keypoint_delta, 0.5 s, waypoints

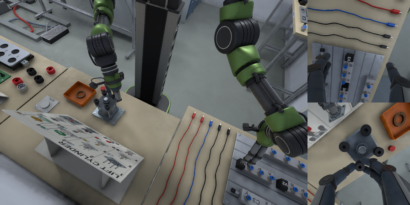R -113 594 427, -4 100 5, -54 -6 84, 12, tips 0 -15 145, 12 14 146, -12 15 147. L 435 585 224, 0 100 0, 36 0 93, 126, tips 0 75 145, 12 -74 147, -12 -74 147. Base. Camera 726, 9 82 56, 99 -10 0

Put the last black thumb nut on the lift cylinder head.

R500508500493498509507500489t500505499i500496499m500495499 L500500500 B500500500
